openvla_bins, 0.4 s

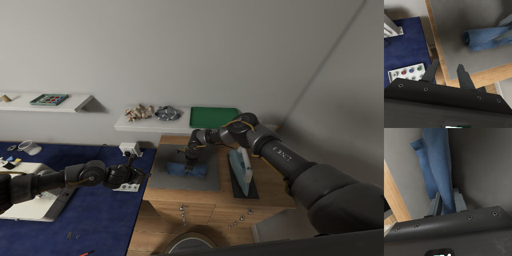R -33 251 814, -21 68 70, 6 -71 71, 27. L -261 252 720, 26 25 93, 88 34 -34, 47. Base. Head -5 45. Camera 1645, 0 -71 -71

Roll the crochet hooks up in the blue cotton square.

127 128 128 128 128 128 57 128 128 128 128 128 128 108 128 128 128 128 128
